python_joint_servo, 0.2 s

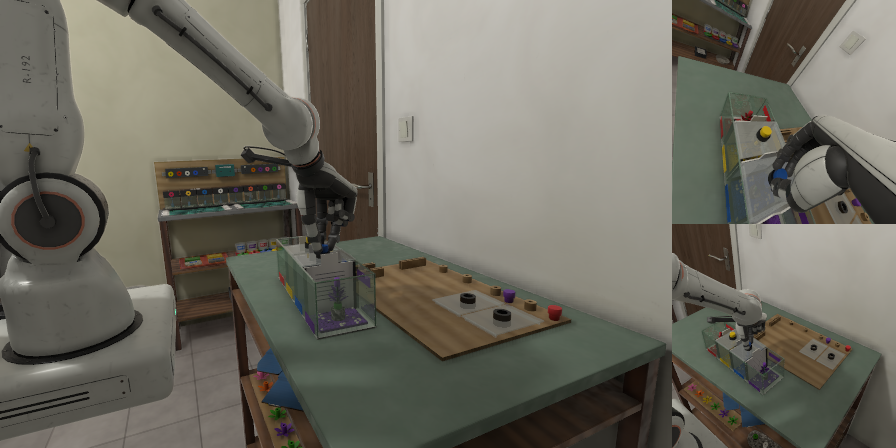R joints -7 -4 133 42 32 -85, 501 152 151, 1 1 -100, 73 68 1, 11, tips 22 50 176, 34 82 178, 7 84 177, -14 61 79, -31 59 72. Torso joints 515. Base. Camera 229 -618 353, 37 91 -19, 92 -38 -4
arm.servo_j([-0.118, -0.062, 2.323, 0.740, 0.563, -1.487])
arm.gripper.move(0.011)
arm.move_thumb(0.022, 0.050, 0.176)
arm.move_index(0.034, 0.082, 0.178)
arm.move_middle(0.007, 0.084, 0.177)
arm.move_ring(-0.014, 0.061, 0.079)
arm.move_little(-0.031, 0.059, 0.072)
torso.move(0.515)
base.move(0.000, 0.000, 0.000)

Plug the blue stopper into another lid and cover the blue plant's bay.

arm.servo_j([-0.120, -0.061, 2.324, 0.739, 0.560, -1.485])
arm.gripper.move(0.001)
arm.move_thumb(0.023, 0.049, 0.176)
arm.move_ring(-0.015, 0.061, 0.079)
arm.move_little(-0.030, 0.059, 0.073)
